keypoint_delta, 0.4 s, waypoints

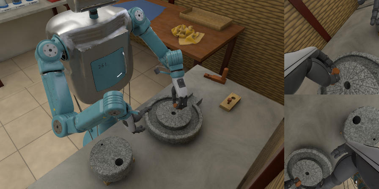R 4 664 549, 65 43 63, -30 90 -30, 88, tips 15 -4 125, 21 99 126, 4 99 125. L 155 710 672, -8 100 -3, -43 0 90, 16, tips 16 -29 124, 21 -61 126, 4 -60 125. Base. Camera 863, -1 69 72, 100 1 0

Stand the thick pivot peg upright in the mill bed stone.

R500500500499504499501496501t500500500i500500500m500500500 L544515530419470445407470472t501492498i500507498m500502499 B500500500
